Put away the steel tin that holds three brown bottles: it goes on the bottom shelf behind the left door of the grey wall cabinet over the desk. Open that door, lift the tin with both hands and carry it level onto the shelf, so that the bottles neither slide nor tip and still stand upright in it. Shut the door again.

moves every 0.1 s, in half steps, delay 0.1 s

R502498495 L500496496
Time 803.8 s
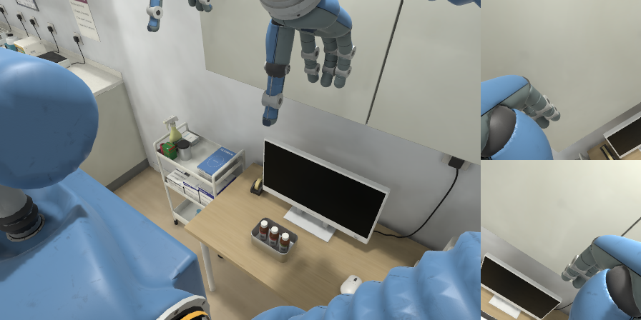C542 R525578388500600500561500579153t526483696i537667699m507668700r478668694e565510267 L459563467500600500439500421154t526517696i537333698m507332700r478331694e333527434

R500500496 L502498495
R500504496e503510510 L502504495e509506504
R500512496e503516510 L502512495e509514504
R500520496e502526508 L500520496e509522504
R500528496e502534508 L500526496e509530504
R500534496e502542508 L500534496e509538504
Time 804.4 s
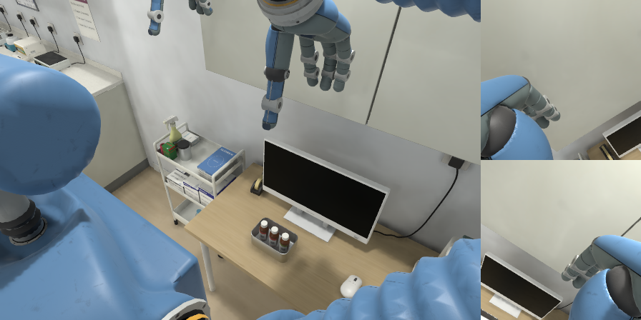C542 R525581388500600500561500579153t526483696i537667699m507668700r478668694e565512267 L459566467500600500439500421154t526517696i537333698m507332700r478331694e333529434

R500542496e504550507 L500542496e509546504
R502550495e504554507 L502548495e509552504
R502558495e505558509 L502556495e508554507
R502562495e505558509 L502560495e506556508
R500558496e505556509 L500558496e506554506
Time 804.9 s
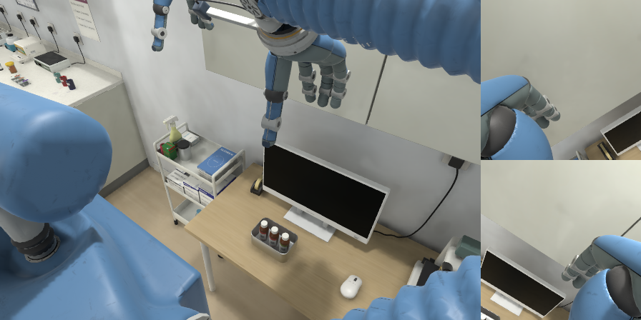C542 R525592387500600500561500579153t526483696i537667699m507668700r478668694e565522267 L459577467500600500439500421154t526517696i537333698m507332700r478331694e333539434

R500552496e503554510 L500550496e507552505
R500546496e502554508 L500546496e509550504
R500546496e502554508 L499546494e509550504
R500548496e502556508 L499548494e509552504
R500550496e503556510 L500548496e509552504
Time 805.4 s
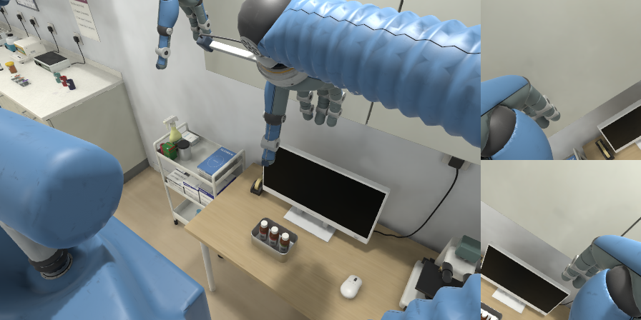C542 R525604387500600500561500579153t526483696i537667699m507668700r478668694e565534267 L459589467500600500439500421154t526517696i537333698m507332700r478331694e333550434

R500552496e505556509 L500550496e509552504
R500550496e504554507 L501548497e509552504
R500550496e504554507 L500550496e509552504
R502548495e502554508 L500548496e509552504
R500548496e502554508 L502546495e509550504
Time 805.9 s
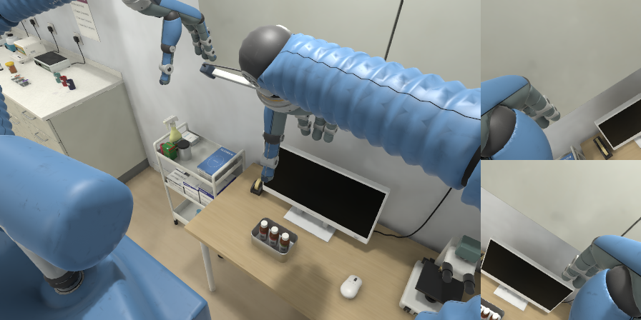C542 R525615387500600500561500579153t526483696i537667699m507668700r478668694e565545267 L459600467500600500439500421154t526517696i537333698m507332700r478331694e333562434

R500546496e502554508 L502546495e509550504
R501550497e503554510 L502548495e509552504
R501550497e504556507 L500550496e509552504
R501550497e504556507 L500548496e509552504
R500550496e504556507 L500550496e507552505
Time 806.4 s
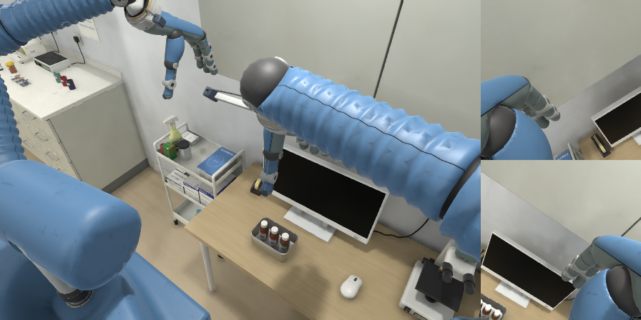C542 R525627388500600500561500579153t526483696i537667699m507668700r478668694e565556267 L459612467500600500439500421154t526517696i537333698m507332700r478331694e333573434

R500548496e504554507 L500548496e507552505
R502548495e504554507 L500548496e509550504
R502546495e502554508 L500546496e509550504
R500546496e501554506 L500544496e509550504
R500550496e502554508 L500548496e509552504
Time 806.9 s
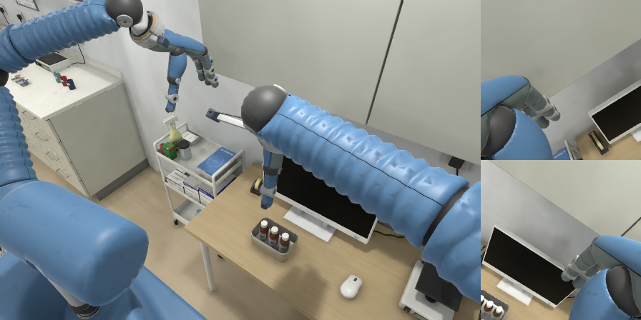C542 R525638387500600500561500579153t526483696i537667699m507668700r478668694e565568267 L459623467500600500439500421154t526517696i537333698m507332700r478331694e333584434

R500548496e502554508 L500548496e509550504
R500550496e504554507 L500550496e509550504
R500546496e502554508 L501546497e509550504
R500548496e502554508 L502546495e509550504
R501548497e502554508 L502546495e509550504
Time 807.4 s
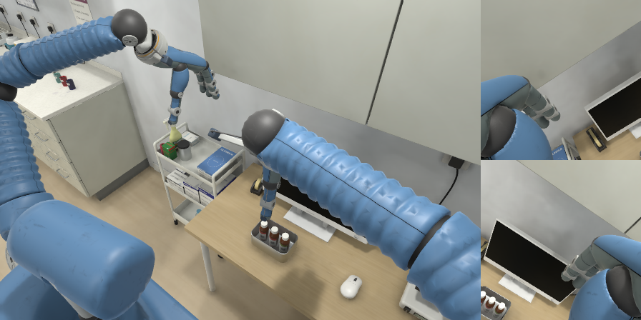C542 R525649387500600500561500579153t526483696i537667699m507668700r478668694e565579267 L459634467500600500439500421154t526517696i537333698m507332700r478331694e333595434

R501548497e502554508 L502548495e508550502
R501550497e502556508 L501550497e508552502
R500554496e504558507 L501552497e506554503
R500554496e504556507 L500552496e507554505
R500550496e503554505 L500548496e507552505
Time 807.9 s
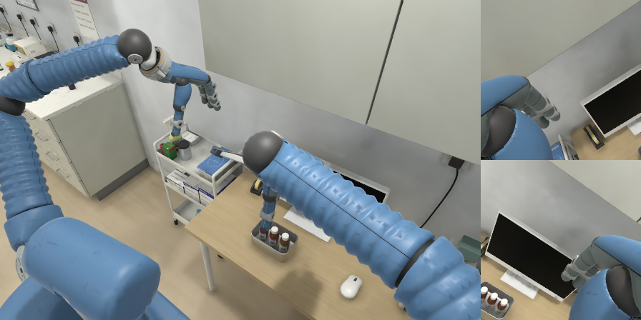C542 R525660387500600500561500579153t526483696i537667699m507668700r478668694e565590267 L459645467500600500439500421154t526517696i537333698m507332700r478331694e333607434

R500546496e503552505 L500546496e507552505
R500546496e503554505 L500546496e508550502
R500548496e502554508 L500546496e508552502
R501546497e501554506 L500544496e508550502
R501538497e501552506 L501538497e510548502
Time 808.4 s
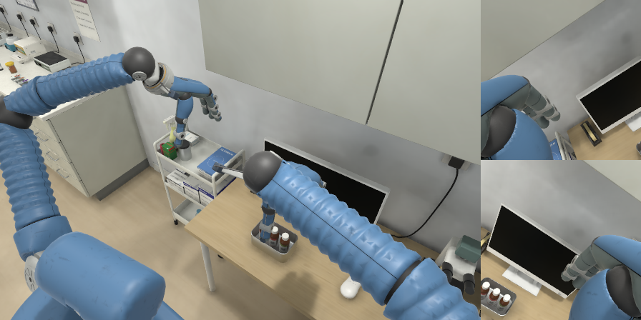C542 R525671387500600500561500579153t526483696i537667699m507668700r478668694e565602267 L459656467500600500439500421154t526517696i537333698m507332700r478331694e333618434

R501530497e501546506 L501530497e510540502
R500522496e501534506 L500522496e510530502
R500516496e503522505 L500514496e509520504
hold
hold
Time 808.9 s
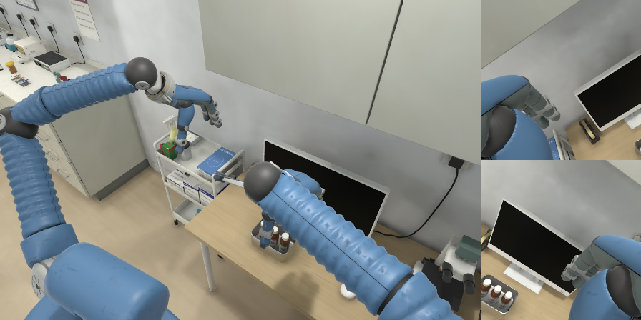C542 R525678387500600500561500579153t526483696i537667699m507668700r478668694e565610267 L459663467500600500439500421154t526517696i537333698m507332700r478331694e334626433

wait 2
R500504496 L502504495
R500514496e504518507 L502514495e506516503
R500530496e504534507 L500528496e508532502
R501544497e504550507 L501542497e506546503
R501556497e504554507 L501554497e505554504
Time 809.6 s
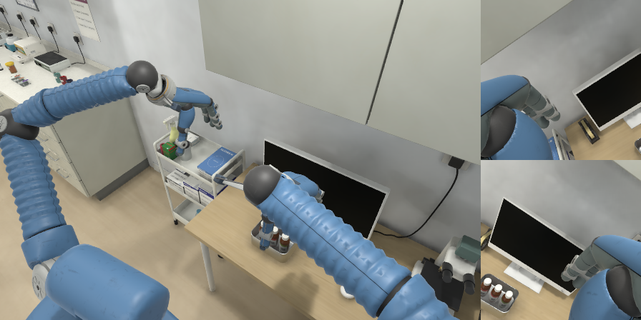C542 R525680387500600500561500579153t526483696i537667699m507668700r478668694e565612267 L459665467500600500439500421154t526517696i537333698m507332700r478331694e334629434

R501558497e504556507 L501558497e505554504
R500558496e504556507 L500558496e505556504
R500552496e504556507 L500552496e505554504
R500550496e503554505 L500548496e506552503
R501550497e503554505 L500548496e506552503
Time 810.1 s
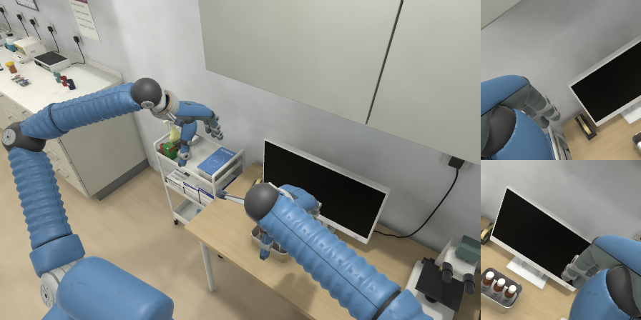C542 R525693387500600500561500579153t526483696i537667699m507668700r478668694e565624267 L459678467500600500439500421154t526517696i537333698m507332700r478331694e333641434

R501550497e503554505 L499550498e506554503
R501550497e504556507 L501550497e507554505
R501550497e504554507 L501550497e506552503
R501548497e503554505 L500546496e506550503
R500546496e501552506 L500544496e506550503
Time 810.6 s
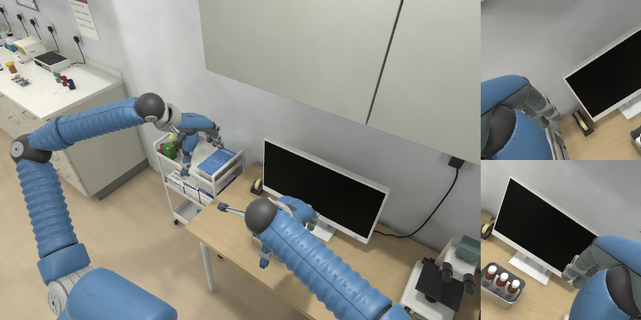C542 R525704387500600500561500579153t526483696i537667699m507668700r478668694e565635267 L459690467500600500439500421154t526517696i537333698m507332700r478331694e333652434

R500546496e501552506 L500544496e506550503
R500546496e503552505 L501546497e506550503
R501546497e501552506 L501546497e508550502
R501544497e501554506 L501544497e508550502
R501536497e500552504 L500536496e510548502
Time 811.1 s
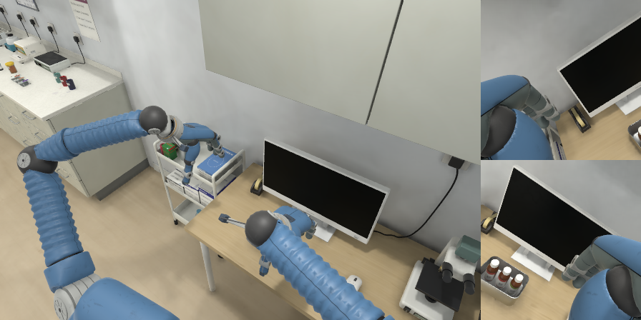C542 R525715387500600500561500579153t526483696i537667699m507668700r478668694e565646267 L459700467500600500439500421154t526517696i537333698m507332700r478331694e333663434

R501524497e501540506 L500524496e510534502
hold
hold
hold
hold
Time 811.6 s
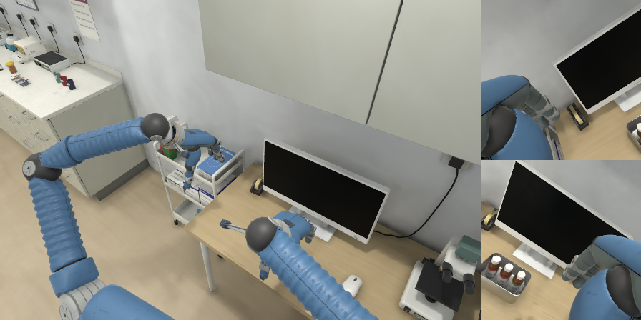C542 R525720387500600500561500579153t526483696i537667699m507668700r478668694e565653267 L459706467500600500439500421154t526517696i537333698m507332700r478331694e334669434

hold
R500500496
Lt502499500i500498499
Lt538476504i502485494m500492499r500498499
Lt583430490i504469485m500473495r498484495
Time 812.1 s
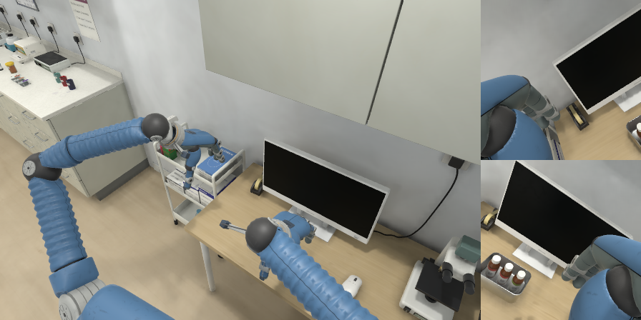C542 R525721387500600500561500579153t526483696i537667699m507668700r478668694e565653267 L459706467500600500439500421154t528516697i537333699m507332700r478331694e334669434

L501496497t593384460i508448466m500448483r496466486
Lt548361431i508453463m501438469r494456477
Lt486382431i505473476m501459475r494457470
Lt463430458i502492491m501482485r495473477
Li501496494m500490490r497485485
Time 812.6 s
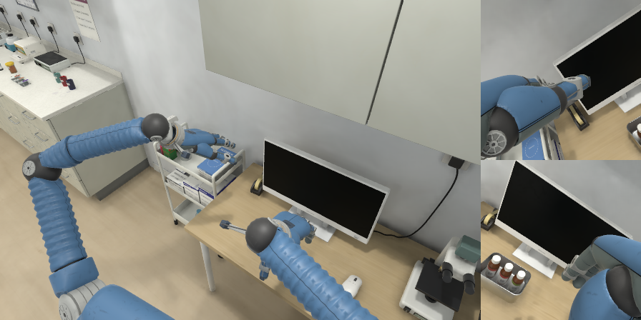C542 R525721387500600500561500579153t526483696i537667699m507668700r478668694e565653267 L460706467500600500439500421056t612351628i546275659m508263670r471278665e334669434

Lt488492496i501496495
Rt502501500i500502499
Rt538524504i502515494m500508499r500502499 Lt500500499
Rt583570490i504531485m500527495r498517495 Lt499500500
Rt593616460i508552466m500552483r496534486
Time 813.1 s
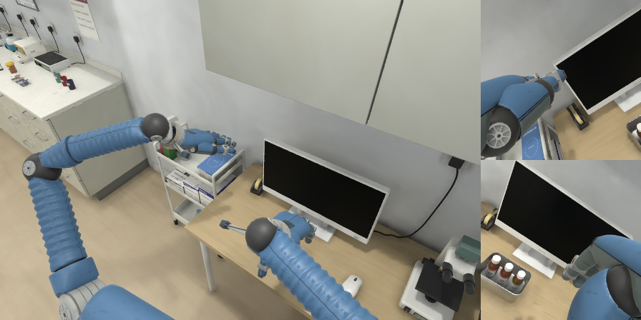C542 R525721387500600500561500579153t548494700i538674696m507672699r478670693e565653267 L459706467500600500439500421046t593335618i547271654m508255662r469269656e334669434

Rt548639431i508548463m501562469r494544477
Rt486618431i505529474m501541475r494537476
Rt463570458r495528477
Rt479522488i501506493m500509491r498509492
Rt494503500i500487507m500498501r500499500
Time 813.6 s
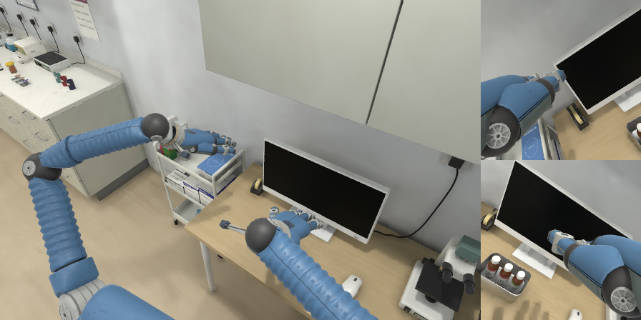C542 R525721387500600500561500579042t599661621i546722663m508738669r470726662e565653267 L459706467500600500439500421046t592335619i547271654m508255662r469269656e334669434

R499498498t504496503i497451518m500464520r502475517
Rt505494504i495419511m501421523r504441521
Rt505494504i496431498m501419508r505426510
Rt507495502i498457487m501441492r504431492
Rt504497500m500472492r502462488
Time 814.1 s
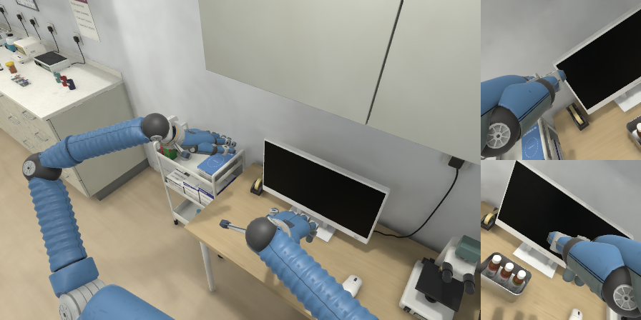C542 R525721387500600500561500579000t603655626i541640673m509657686r475655681e565653267 L459706467500600500439500421046t592335619i547271654m508255662r469269656e334669434

Rt502498501m500487496
Rm500492496r500494496
E499496
Rm500498498 E493476
E483445
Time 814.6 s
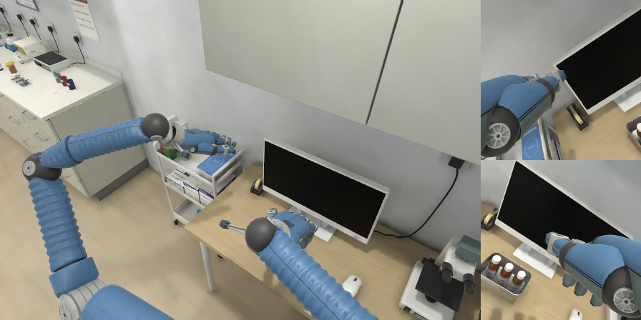C542 R525721387500600500561500579000t606652627i541629667m509635677r476627669e565653267 L459706467500600500439500421046t592335619i547271654m508255662r469269656e334669434

E474414
E469397
E470401
E478426
hold
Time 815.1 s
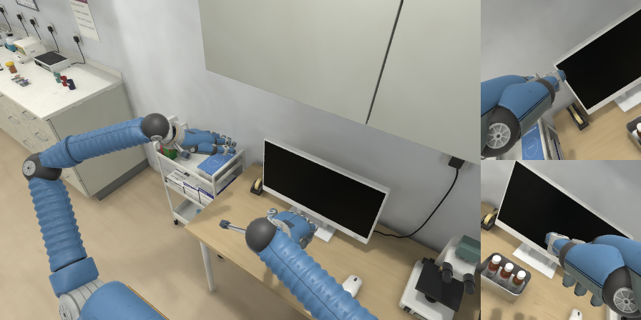C542 R525721387500600500561500579000t606652627i541629667m509635677r476627669e565653267 L459706467500600500439500421046t592335619i547271654m508255662r469269656e334669434

hold
hold
hold
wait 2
R500498497 L502498496502500499500
R502508503504502502500 L505500494504502492500
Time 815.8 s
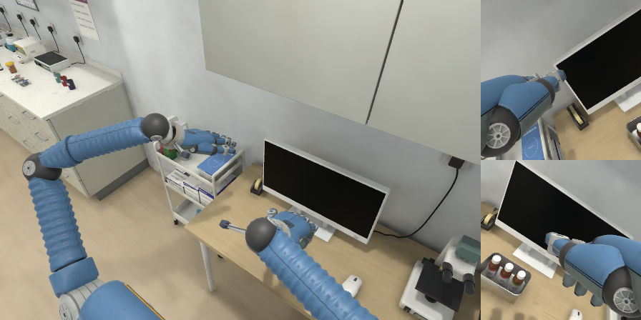C542 R525721387500600500561500579000t606652627i541629667m509635677r476627669e565653267 L459706467500600500439500421046t592335619i547271654m508255662r469269656e334669434

R506520511511506504500 L511504491508502484500
R510534520518512507500 L520508490511504471500
R512544526522514509500 L529512488513506465500
R513552530524516509500 L535516486516506458500
R514556535527518512500 L540516487514508456500
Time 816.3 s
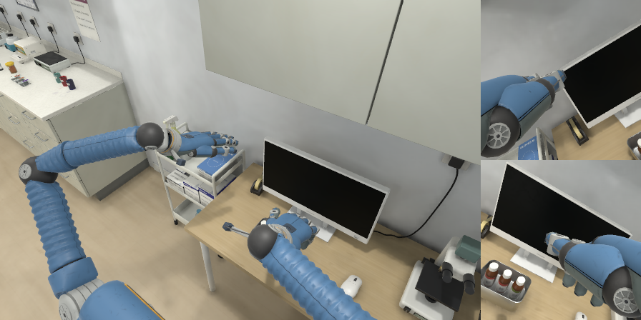C542 R526726391497600508566496575000t606652627i541629667m509635677r476627669e567655267 L463707466514599506438513423046t592335619i547271654m508255662r469269655e327675434

R515558536527518512500 L545518486516508455500
R515558536530518512500 L547516489514508456500
R517558535529518511500 L551516491514508456500
R517556535529520511500 L555514493514508456500
R517556535529520511500 L558510493516510455500
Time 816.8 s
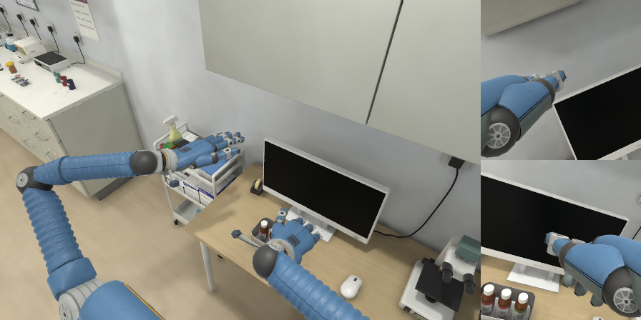C542 R529739401491595529576487564000t606652627i541629667m509635677r476626669e571660269 L475711465545588517444543429046t592335619i547271654m508255662r469269655e317689437

R516556533530518512500 L558508493516510455500
R514556532528516514500 L559504495514512456500
R515552529527516512500e532550548 L560502497513512457500
R515550529527516512500e532552551 L560498497514512459500
R512548526527516512500e531556554 L560496497514512459500
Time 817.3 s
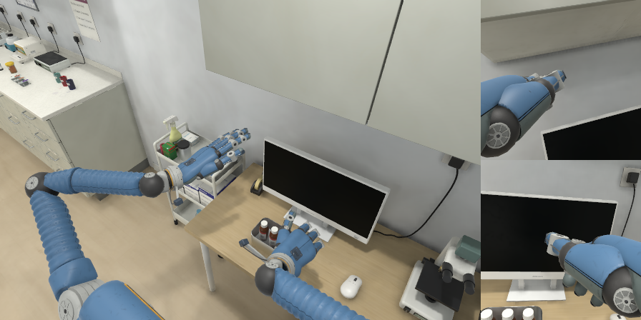C542 R533750410488586550585482550000t606652627i541629667m509635677r476626669e576667276 L489711465572566523457567440046t592335619i547271654m508255662r469269655e317701443

R512546526527514512500 L560490497514514459500
R513546523527514512500 L562486498512516460500
R514546522527512512500 L561482501512518460500
R513548520528512514500 L563480500514520459500
R513548520529512515500 L564474501514520459500
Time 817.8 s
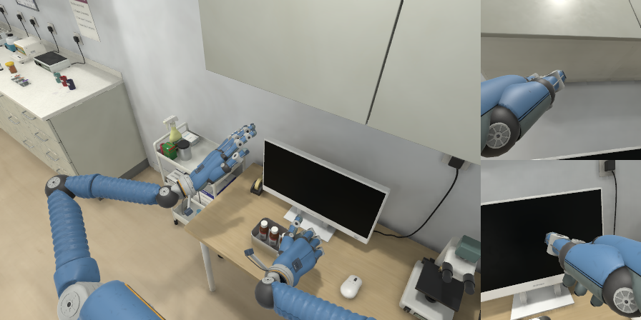C542 R536760417488573568591481537000t606652627i541629667m509635677r476626669e583679287 L503708465590540520474584452046t592335619i547271654m508255662r469269655e326713451

R513548520529514515500 L563470500514522459500e580586545
R513546520529514515500 L563466500514524459500e587586541
R513544517531512514500 L561464501515526461500
R513546517531512514500 L560460499515526461500
R514546515531512514500 L561456501515524461500
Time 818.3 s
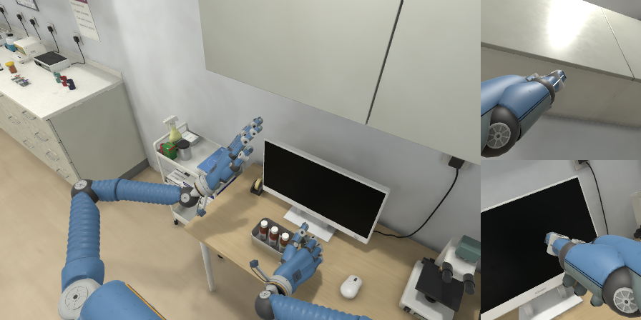C542 R538770423489554583596484524000t606652627i541629667m509635677r476626669e588696298 L517700464599511507492594465046t592335619i547271654m508255662r469269655e341729460

R514544515531512514500 L563452500514524459500
R513544513531510514500 L564448501513522457500
R514544515531510514500 L563442500513522457500
R513546513531510514500 L561434501511520459500
R513544513531512514500 L558428503511518459500
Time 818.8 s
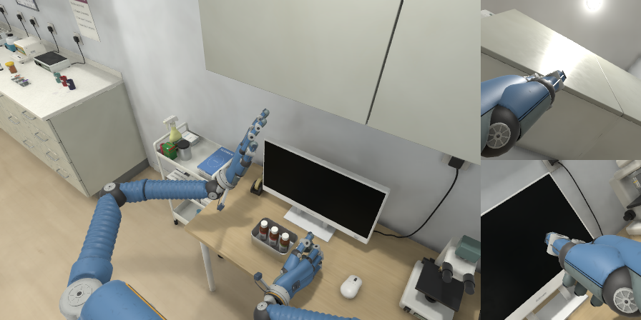C542 R541779427492533594599489512000t606652627i541629667m509635677r476626669e590716308 L530688464598481488515596477046t592335619i547271654m508255662r469269655e365738465

R510540510528510514500e494594532 L555424506510516460500
R509534508524508512500 L548428506508512464500e643504486
R508526507517506509500 L538438504505508471500
R505518504512504506500 L524456502503504480500
hold
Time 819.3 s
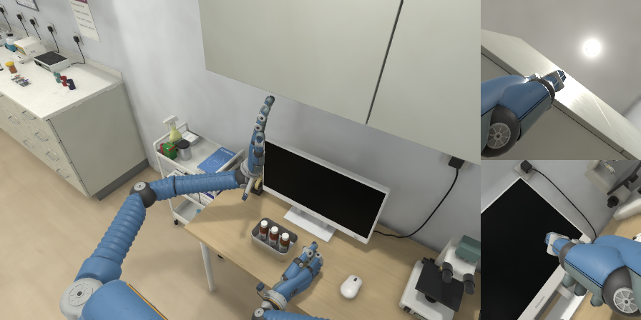C542 R544786430497513599600497504000t606652627i541629667m509635677r476626669e589734315 L541672464586457472539590482046t592335619i547271654m508255662r469269655e394737464

L502486499
hold
hold
L499498498
hold
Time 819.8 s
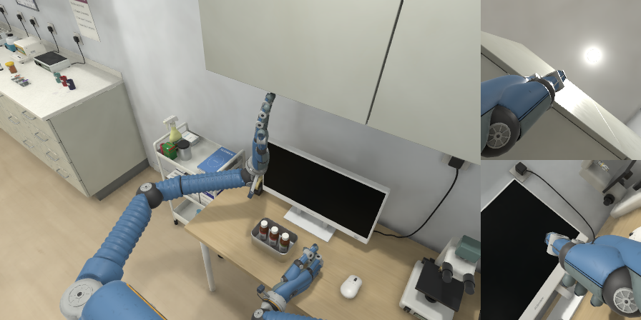C542 R545787431497510600600498503000t606652627i541629667m509635677r476626669e589736315 L542669465584453472543588482046t592335619i547271654m508255662r469269655e399737463

R499496498
R499494498 L496494495
hold
R499494498
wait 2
L499490498
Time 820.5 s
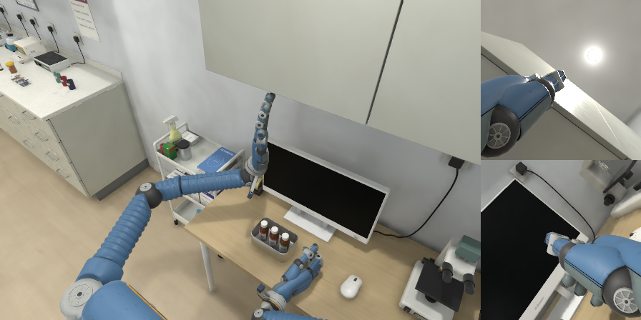C542 R545787431497510599600498503000t606652627i541629667m509635677r476626669e589736315 L542669464584453473543588481046t592335619i547271654m508255662r469269655e399737463

L502480499
L503472500
L502472499
L500478497
L499478496
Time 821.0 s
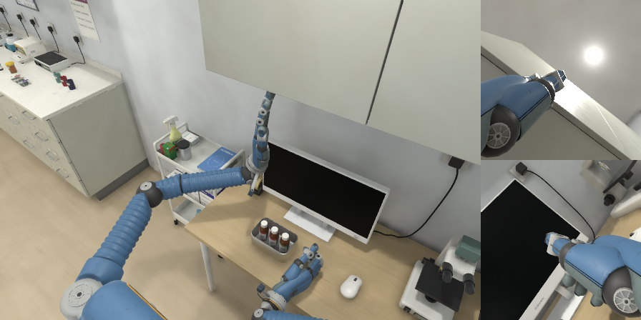C542 R545787431497510599600498503000t606652627i541629667m509635677r476626669e589736315 L543666465584453473544588481045t592335619i547271654m508256663r469269655e399735463

L498482494
L494486489
L491488485m498496496
L485488481503502508500m499495495
L482488476505504506500m500495493
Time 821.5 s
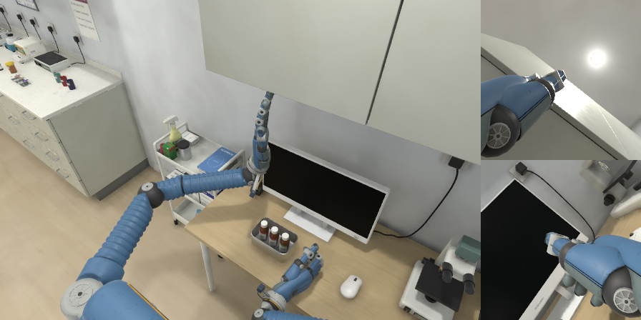C542 R545787431497510599600498503000t606652627i541629667m509635677r476626669e589736315 L542665464582450474546586480044t592335619i547271654m507259667r469269655e400736462

L479488473m501496495
L473488468506504505500m502495494
L468490462508504507500m504492491
L459488453509506505500m505491489
L450488448508508504500m505490488
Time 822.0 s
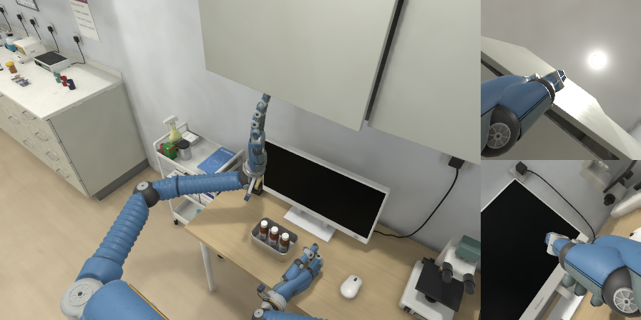C542 R545787431497510599600498503000t606652627i541629667m509635677r476626669e589736315 L537665458582450471544587477044t592335619i547271654m505259667r469269655e395736464

L438486442508508504500m505490488
L427488438508510504500m503491489
L413488436509512505500m501491488
L402488434509514505500m499491488
L391490437509516505500m498492490
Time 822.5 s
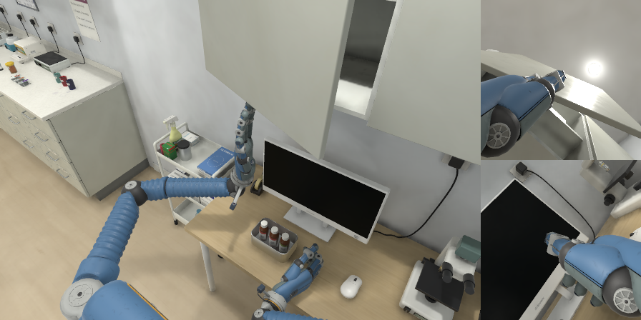C542 R545787431497510599600498503000t606652627i541629667m509635677r476626669e589736315 L523665446580449467544586474045t592335619i547271654m512257663r469269655e383736465

L384490440509518505500m496494493
L378492450509518505500m496494493
L377492458508520507500m495494493
L376492467508520507500m495494494
L377490474508520507500m494494494
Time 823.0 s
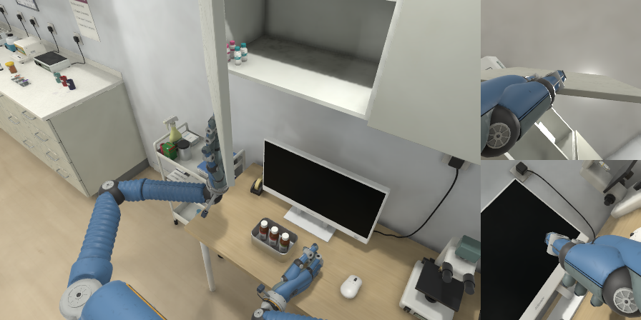C542 R544787431497510599600498503000t606652627i541629667m509635677r476626669e589736315 L497665434576449459542586471046t592335619i547271654m511254660r469269655e361734465

L374490483509520505500m493495494
L373490492508520507500
L374492503509520508500m494498497
L377494511509520508500m495501500
L382492517509520508500
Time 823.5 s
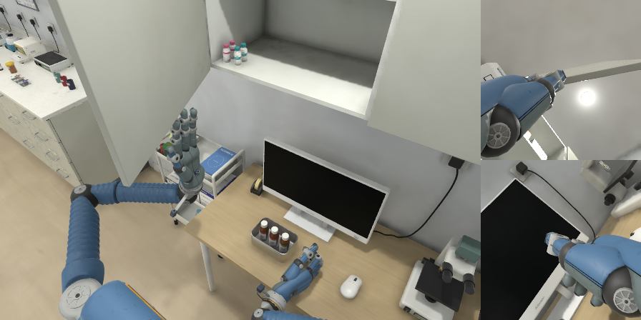C542 R544787431497510599600498503000t606652627i541629667m509635677r476626669e589736315 L469664433570449451539586466047t592335619i547271654m507253660r469269655e336733459

L387492524509520508500m498501500
L396492529508518507500m500494492
L406492532509516505500m501492488
L417490533508514504500m503490486
L428490535508512504500m504491486
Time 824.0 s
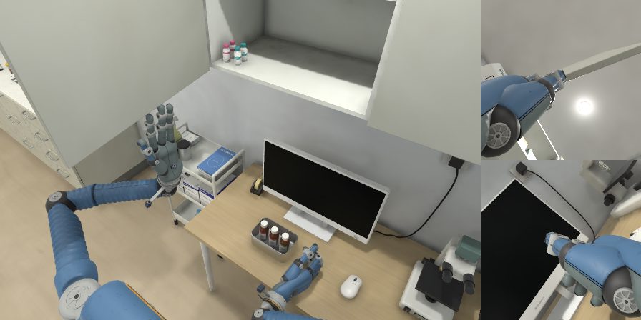C542 R545787431497510599600498503000t606652627i541629667m509635677r476626669e589736315 L446664439565450443533586462045t592335619i547271654m503257666r469269655e316733449

L442490529510510503500m504492487
L454488523511508504500m504498494
L467488516m504497492
L476490508512504506500m505501500
L484490505m506499499
